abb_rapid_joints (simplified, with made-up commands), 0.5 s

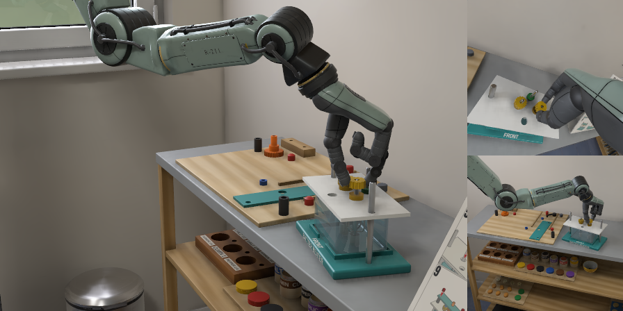R joints 55 30 70 20 -69 -34, 529 -509 142, -1 0 -100, 92 -40 -1, 10, tips 20 35 148, 21 75 150, 9 54 76, -13 51 67. Torso joints 828. Camera 3 -1412 477, 31 91 -28, 94 -33 -1
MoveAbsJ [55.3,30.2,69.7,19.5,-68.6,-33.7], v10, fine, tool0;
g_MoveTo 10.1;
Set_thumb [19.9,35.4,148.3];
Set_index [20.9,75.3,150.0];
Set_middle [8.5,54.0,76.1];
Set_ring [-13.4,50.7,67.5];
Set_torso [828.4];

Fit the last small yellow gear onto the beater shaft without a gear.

MoveAbsJ [55.2,30.1,67.8,19.8,-66.7,-34.4], v30, fine, tool0;
g_MoveTo 0.0;
Set_thumb [21.2,44.9,146.1];
Set_index [22.6,65.8,147.7];
Set_middle [8.5,54.0,76.0];
Set_ring [-13.4,50.1,68.2];
